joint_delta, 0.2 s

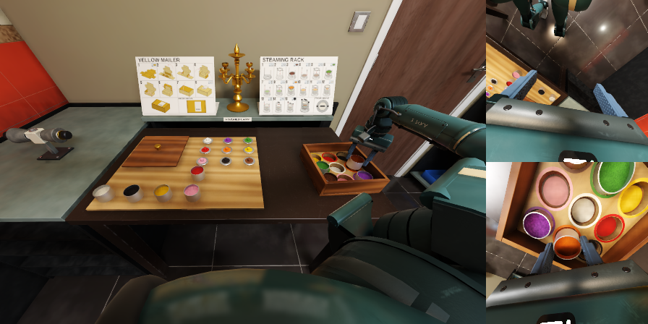R joints 114 100 -117 77 -93 86 -130, 293 -665 73, 0 0 -100, 95 32 0, 51. L joints 4 136 40 113 150 -100 45, 263 235 419, 0 0 -100, 0 100 0, 110. Torso joints 332. Base. Head -30 42. Camera 102 -42 487, 64 -37 -67, -50 -87 0

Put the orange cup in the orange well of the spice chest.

R499502500500499499499490 B500500500 E501500
